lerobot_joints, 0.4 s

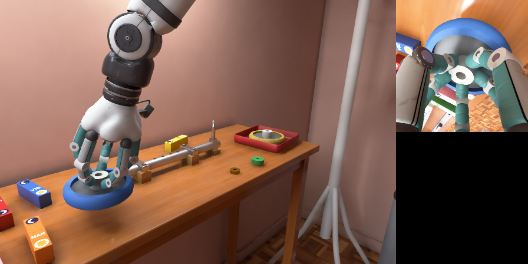R joints -34 69 70 0 21 -108, 657 405 88, 27 18 -94, -78 62 -10, 27, tips 0 -20 146, 20 -6 146, 13 17 147, -13 18 146, -22 -7 146. Torso joints 853. Camera 226 644 311, 61 -74 -29, -77 -64 1
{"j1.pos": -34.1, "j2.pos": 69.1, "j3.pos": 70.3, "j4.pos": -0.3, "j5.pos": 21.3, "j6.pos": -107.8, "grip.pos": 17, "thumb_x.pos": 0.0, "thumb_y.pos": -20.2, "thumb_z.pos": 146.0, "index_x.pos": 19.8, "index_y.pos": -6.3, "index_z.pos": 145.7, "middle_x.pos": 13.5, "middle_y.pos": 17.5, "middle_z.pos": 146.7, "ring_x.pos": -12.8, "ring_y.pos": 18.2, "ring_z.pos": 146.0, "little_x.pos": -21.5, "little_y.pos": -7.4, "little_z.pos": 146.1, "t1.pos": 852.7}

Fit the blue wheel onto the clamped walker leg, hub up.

{"j1.pos": -31.6, "j2.pos": 58.3, "j3.pos": 79.5, "j4.pos": -0.3, "j5.pos": 23.3, "j6.pos": -107.3, "grip.pos": 8, "thumb_x.pos": 0.0, "thumb_y.pos": -3.6, "thumb_z.pos": 137.1, "index_x.pos": -1.8, "index_y.pos": 0.2, "index_z.pos": 132.0, "middle_x.pos": -2.2, "middle_y.pos": -3.2, "middle_z.pos": 132.2, "ring_x.pos": 0.2, "ring_y.pos": -1.0, "ring_z.pos": 132.7, "little_x.pos": 1.3, "little_y.pos": 1.4, "little_z.pos": 132.3, "t1.pos": 852.6}
